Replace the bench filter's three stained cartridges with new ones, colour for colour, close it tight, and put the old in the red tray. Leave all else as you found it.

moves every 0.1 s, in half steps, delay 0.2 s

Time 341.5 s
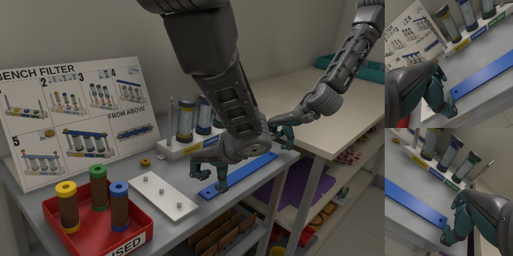C525 R577611459500600500429500570029t516516607i516577607m506543574r490540566e635492481 L519611401500600500570500429029t516484607i516422608m506456574r490460566e498494340

R500512500 L500514500
R500528500 L500528500
R497540499 L501540502
R497542499 L500544500499498498500
R500536500 L500538500
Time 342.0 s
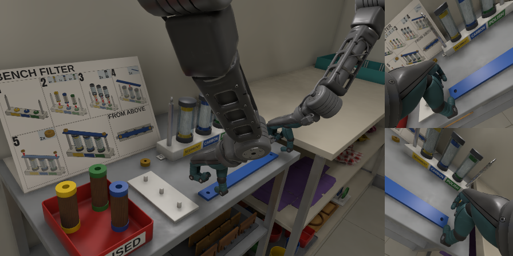C525 R577614458500600500429500570029t516516607i516577607m506543574r490540566e634493480 L519614401500600500570501429029t516484607i516422608m506456574r490460566e499495342

R500526500 L500524500
L502512499
R499504498
hold
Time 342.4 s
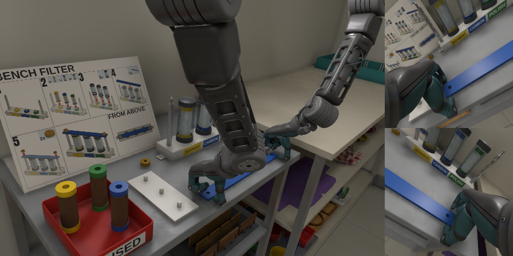C525 R577621458500600500429500571029t516516607i516577607m506543574r490540566e628497477 L519621401500600500571500430029t516484607i516422608m506456574r490460566e502498347

Rt501504499i500494500 Lt500495499i500506500
Rt502512500i501488501 Lt501488499i501512500
Rt502512500i501488501 Lt501488500i501512501
R502500499t501509500i501488500 Lt501492500i501511501
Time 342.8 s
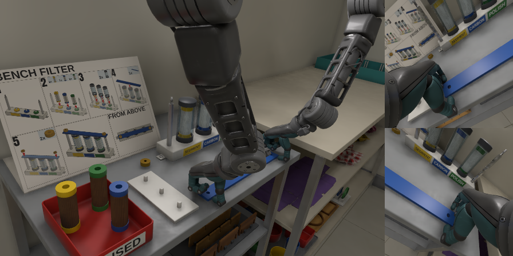C525 R577622458500600500429500571025t516518606i516574607m506543574r490540566e628497477 L519622401500600500571500430025t516481606i516425607m506456574r490460566e502498348

Rt500498499i500498499 Lt500503499i500501499m500500499r500500499
Rt500501498i501496497m500500497r500500497 Lt500499498i501504498m500500497r500500497
Rt500505497i501494496 L504502499t500495497i501505496
R502492499m500500497r500500497 L502492499i501505498m500500497r500500497e490498497
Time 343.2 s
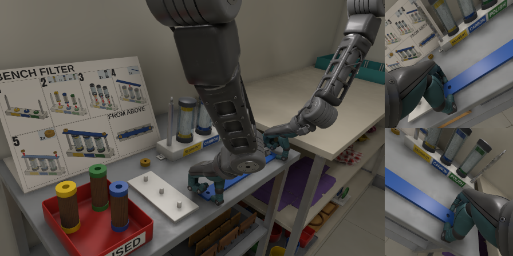C525 R577622459500600500429500571020t516521607i517569608m506543574r490540566e628497477 L519621401500600500571500430020t517479607i517431608m506456574r490460566e502498348

R500480500t500508497i501491497m500500497r500500497 L500480500t500492498i501508498m501500497r500500497
R500470500t501508498m500500497 L498470501m501500497r500500497
R500466500m500500497r500500497 L500466500t501493498m500500497r500500497
R500464500m500500497r500501497 L500464500m500500497r500499497
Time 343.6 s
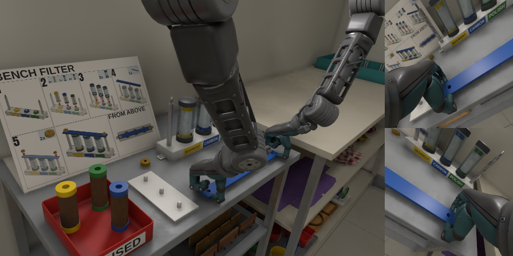C525 R577619458500600500429500570019t516523607i517569608m506543570r490541561e629496477 L519619401500600500571500430018t516477606i517430607m506456569r490460561e500497347

R500464500 L500464500
R499476498m500500497r500501497 L500476500m500500497r500499498
hold
R500500500
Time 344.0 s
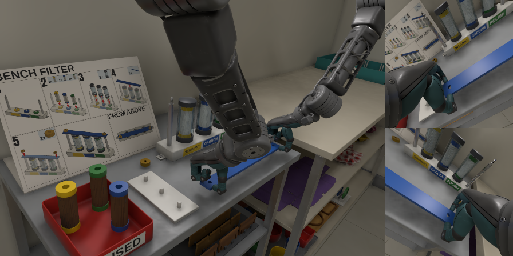C525 R577612458500600500429500570019t517523607i517569608m506543566r490541558e634493480 L519612401500600500571500430018t517477607i517431608m507456566r490459558e498494341

Rm500501498r500501499 L500500500m500499498r500499499
hold
R497490503 L497490503
R494472508 L494472508
R489444517e527476535 L491444516
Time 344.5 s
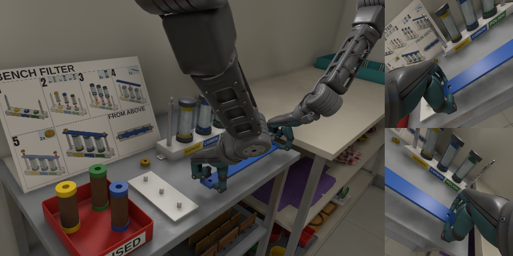C525 R577612458500600500429500570019t517523607i517569608m506544563r490543556e635492480 L519612401500600500571500430019t517477607i517431608m506455563r490458556e497494341

R485416524e536462549 L485416524
R479398531e540454554 L480398533501500502500
R479390531e539450550 L478390533
R478392533e533452550 L478392533
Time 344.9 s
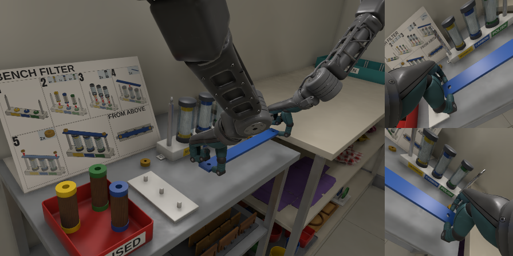C525 R575599462500600500429500570019t517523607i517569608m506545563r490543556e640488486 L517598404501600500571500430019t517477607i517431608m506455563r490458556e493490335

R477392536e526452550 L477392536
R471400544 L472400546
R461412558500502500500 L462414560
R450436575 L451438577e471508521
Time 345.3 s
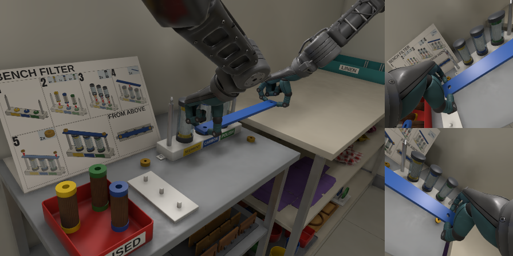C525 R570577469500600500429500570019t517523607i517569608m506545563r490543556e647477497 L512576411500600500571500429019t517477607i517431608m506455563r490458556e486483329

R442462588 L443462590
R439484596 L439482596
R437494599 L437494599
R441502591e470504534 L441502591
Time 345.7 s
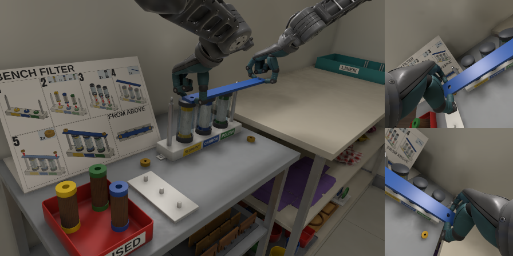C525 R560565485500600500429500571019t517523607i517569608m506545563r490543556e647471506 L502565427500600500571500429019t517477607i517431608m506455563r490458556e481484332

R451508577 L451508577
R465518551 L466518553e489522542
R483528525 L484530527
R494528508 L495528510
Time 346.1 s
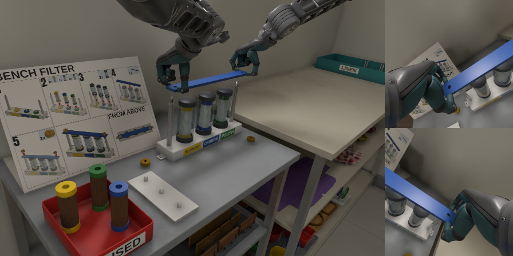C525 R549566502500600500429500571019t517523607i517569608m506545563r490543556e642472513 L491566444500600500571500429019t517477607i517431608m506455563r490458556e479491343

R498516501 L501516502
L500504500
hold
hold
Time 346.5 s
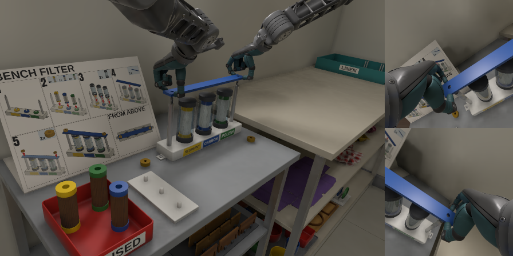C525 R548570504500600500429500571019t517523607i517569608m506545563r490543556e640474513 L490570447500600500571500429019t516477607i517431608m506455563r490458556e479493347

R502508499 L503508501
R502516499 L504516501
R502520499 L504518501
R500516500 L502516499
R498510501 L500510500
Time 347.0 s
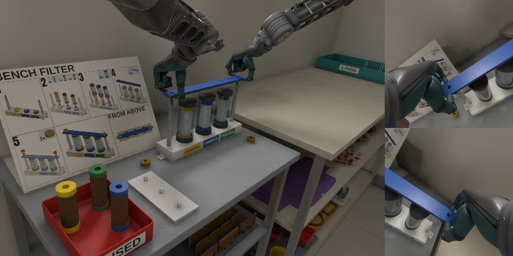C525 R548572504500600500429500571019t516523607i517569608m506545563r490543556e639475512 L490572446500600500571500429019t516477607i517431608m506455563r490458556e479494347

hold
hold
L500500500
hold
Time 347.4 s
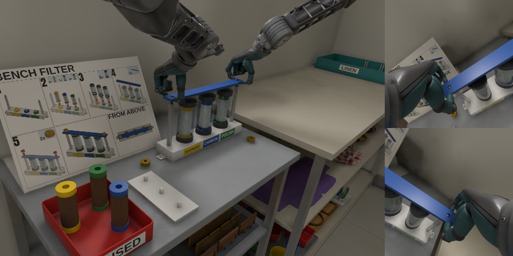C525 R548574504500600500429500571019t516523607i517569608m506545563r490543556e639476511 L490574446500600500571500429019t517477607i517430608m506455563r490458556e480494348

R499504498 L500504500
R499510498 L500510500
R500516500 L500516500
R500518500 L501518502
R500516500t500504499i501495499 L501516502t500496499i501505498
Rt499500500i500499500 Lt499500500i500501500
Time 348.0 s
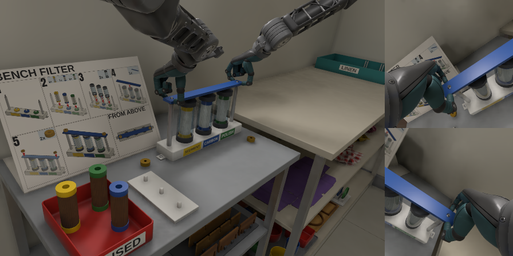C525 R548576504500600500429500571019t516523607i517569608m506545563r490543556e638477511 L490576446500600500571500429019t517477607i517431608m506455563r490458556e480494348

Rt500498500i500502500 Lt500502500i500498500
Rt500495500i500504500 Lt500505500i500496500
Rt499493500i499508499m500499503r500499502 Lt499507501i499493500m500501503r500501502
Rt500496500m500500506r500499505 Lt500505500m500501506r500501505
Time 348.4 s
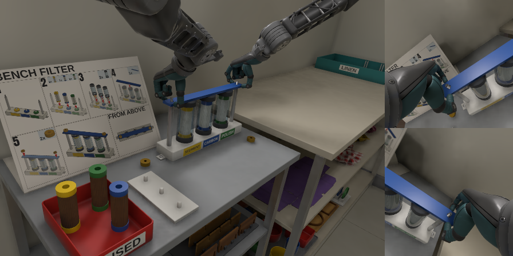C525 R548578504500600500429500571020t516522607i517570608m506545563r490543556e638478510 L490578447500600500571500429020t516478607i517429608m506455563r490458556e481495349

Ri499503500m500500506r500499506 Lt500501500m500500506r500501505
Rm500500506r500499506 Lm500500506r500501506
R500486500i500501500m500499505r500499505 L500486500t500501500m500500506r500501505
R500464500i500501500m500500504 L500464500t500501500
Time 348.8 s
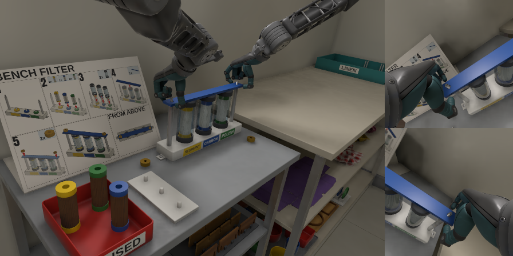C525 R548578504500600500429500571030t516516607i516578607m506544568r490542560e638478510 L490578447500600500571500429029t516484607i516423608m506456568r490459561e481495349

R501446502 L500446500
R500438500m500500501r500500501e511468524 L500438500e481486488
R500452500 L499450498
R500474500 L498474501
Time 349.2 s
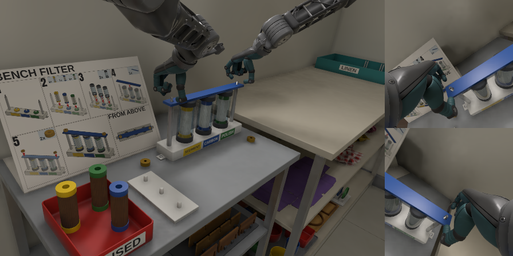C525 R548572504500600500429500571030t516516607i516578608m506544574r490541565e640475512 L491572447500600500571500429030t516484607i516423608m506456574r490460566e480494347

hold
hold
L500500500
hold
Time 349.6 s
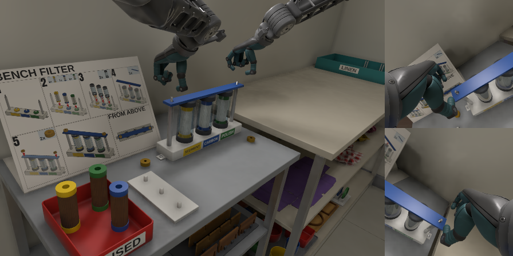C525 R548566504500600500429500571030t516516607i516578608m506543574r490541566e641472514 L490565446500600500571500429030t516484607i516423608m506456574r490460566e478492346

Lt501501503i500496505m500500504
Lt502508512i501488514m499497522
Lt501518516i504479516m498475543
Lt496524511i505479509m499451543
Lt498519504i506490503m501444525
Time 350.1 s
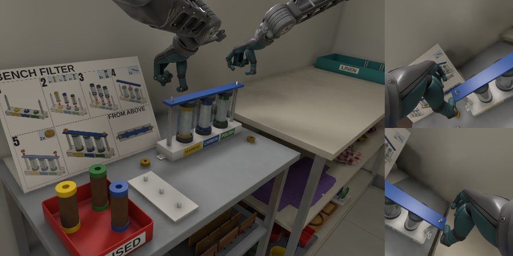C525 R548566504500600500429500571030t516516607i516578608m506543574r490541566e641472514 L490565446500600500571500429035t517487612i516416616m506457582r490460566e478492346

Lt499508500i505495499m502465506
Lt500503499m501483500
Lt500501500
hold
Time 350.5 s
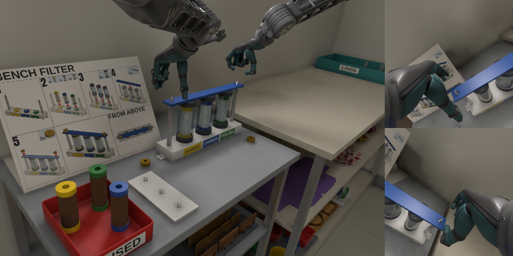C525 R548566504500600500429500571030t516516607i516578608m506543574r490541566e641472514 L490565446500600500571500429096t515511623i523396625m506400626r490460566e478492346

Rt501498503i500503505m500500504
Rt502491512i501512514m499504522
Rt500482516i502522515m498527543
Rt498478511i507521509m500552543
